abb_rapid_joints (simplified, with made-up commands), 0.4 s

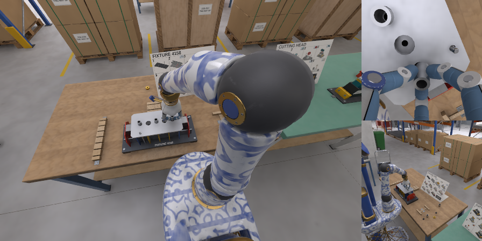R joints -43 3 -23 128 -3 41 83, 397 112 164, 15 0 -99, 49 -87 8, 13, tips 0 -14 146, 13 7 146, -13 7 146. Torso joints 523. Base. Camera 9 138 714, 54 -10 -83, -18 -98 0
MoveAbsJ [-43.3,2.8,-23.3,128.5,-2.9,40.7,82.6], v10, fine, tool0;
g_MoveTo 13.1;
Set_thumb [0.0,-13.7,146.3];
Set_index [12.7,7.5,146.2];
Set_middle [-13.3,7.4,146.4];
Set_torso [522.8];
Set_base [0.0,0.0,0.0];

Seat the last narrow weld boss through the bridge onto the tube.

MoveAbsJ [-43.5,2.6,-23.2,129.2,-3.1,40.2,83.0], v20, fine, tool0;
g_MoveTo 0.5;
Set_thumb [0.0,2.2,137.9];
Set_index [-6.2,-3.5,134.2];
Set_middle [7.3,-3.8,133.1];
